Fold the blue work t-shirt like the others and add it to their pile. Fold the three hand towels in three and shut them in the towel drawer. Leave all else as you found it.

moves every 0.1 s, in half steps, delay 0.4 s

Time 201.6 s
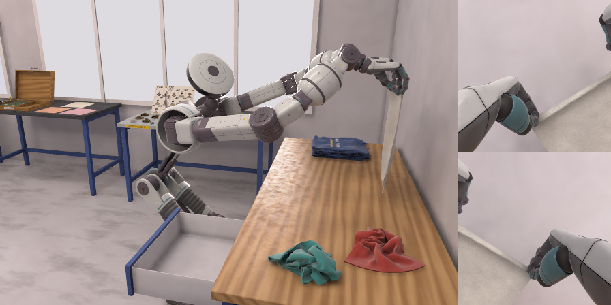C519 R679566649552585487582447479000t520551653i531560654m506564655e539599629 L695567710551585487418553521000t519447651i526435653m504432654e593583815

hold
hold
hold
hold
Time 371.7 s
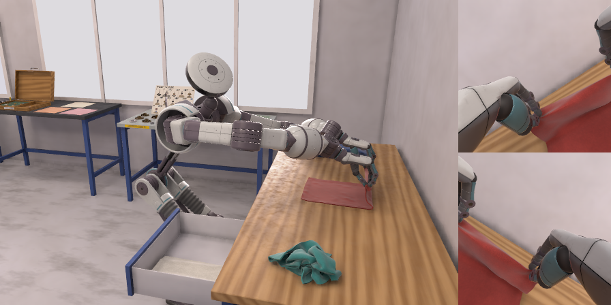C519 R655670649537592489588462474000t520547653i529566655m505565654e517604601 L673671706536592488412538527000t522447651i534435653m506432653e588658826

R461520513499502497500e484510486 L464518512500502496500
R461526513499502497500 L464524512
R464526512 L465526513499500497500
R466528511498500499500 L468530512499500497500
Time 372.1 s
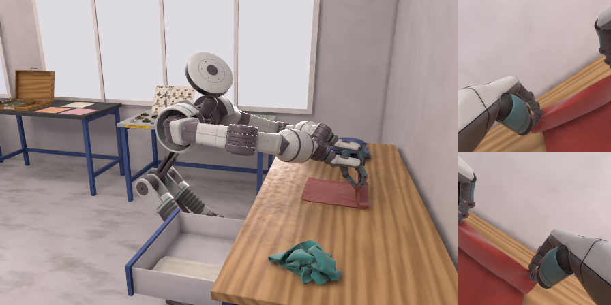C519 R646674652540591488587458473000t519547653i529566655m505565654e512606597 L664675710539591487413541528000t522447651i534435653m506432653e584661833

R468534512498502499500 L471534511
R469538510499502497500e493520492 L472536509500502500500
R474536508e495518496 L476536509499502497500
R477532507e495518496 L479532508
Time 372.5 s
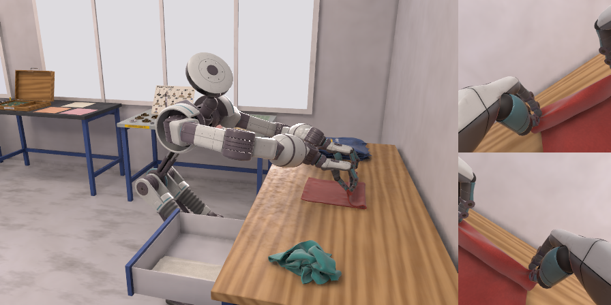C519 R638680655541590487586457473000t519547653i529566655m505565654e510611595 L656680712541590486414543528000t522447651i534435653m506432653e581664838

R482528505e500516500 L484528506
R488524503 L487524505
R490518502499500497500 L492518503
R492514503 L495514502
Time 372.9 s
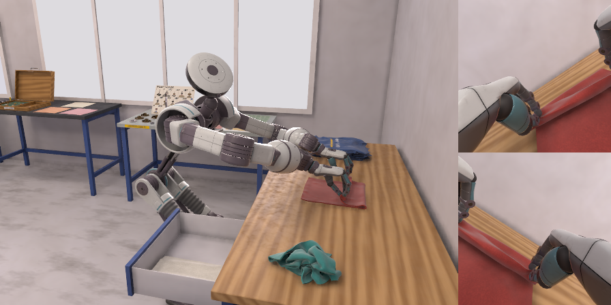C519 R632687657543589486585455472000t519547653i529566655m505565654e509614594 L651687714542589485415545528000t522447651i534435653m506432653e578667841

R496508503 L497506501501500498500
R500502500
hold
hold
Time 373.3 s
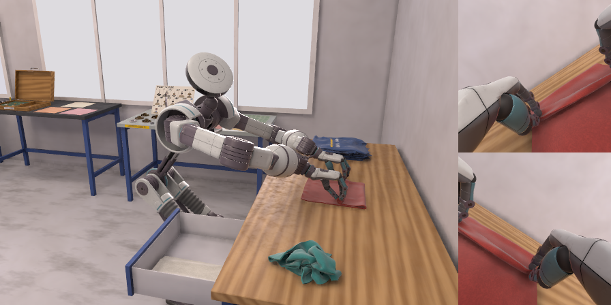C519 R629692658544589486584454472000t519547653i529566655m505565654e508618593 L649692715542590485415545528000t522447651i534435653m506432653e575669843

R503496499 L504496500
R505490498501502503500 L510490498499500502500
R510484498 L515484496
R513480495501500503500 L518480495e513484491
R519476493501500503500e505476504 L523476493501500503500
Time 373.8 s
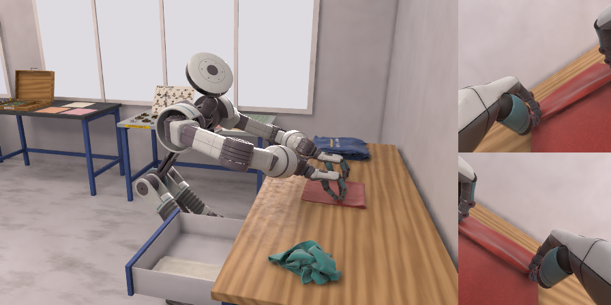C519 R629692658544589486584454472000t519547653i529566655m505565654e508619593 L649692715543589486415545529000t522447651i534435653m506432653e575670843

R523472493501500503500 L528472491
R526472492501500503500 L531474490501500503500
R527476490500500504500 L534478489503500504500
R528480491500502504500 L534478489501500503500
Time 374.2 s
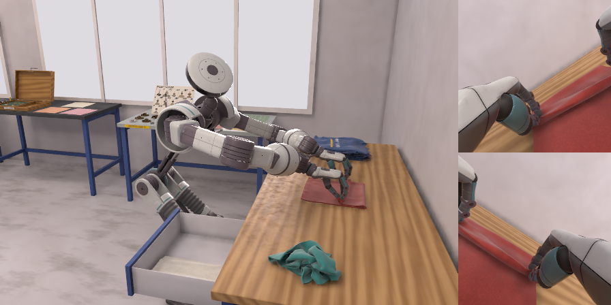C519 R632688657542590486585456471000t519547653i529566655m505565654e509615594 L652689714542590485415544528000t522447651i534435653m506432653e578667841

R530482492501502503500e516480514 L534480489501500503500
R534484489503500504500 L538482489501500503500
R540482486502500505500 L543484485500502504500
R545486484 L548486483500500504500
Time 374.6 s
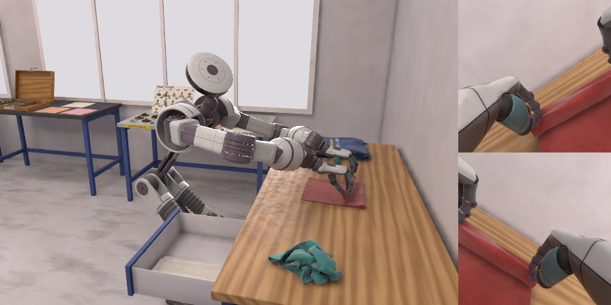C519 R637683655539591487586459471000t519547653i529566655m505565654e511611596 L659683711539591487414541529000t522447651i534435653m506432653e582664836

R550488484501500503500e520490518 L549488485503500504500e520484467
R545492484500500504500e520488518 L544490485503500504500e518482471
R539490487502500505500e518490517 L538490489500500504500e515486474
R527492490503500504500e514494513 L526492492500500504500
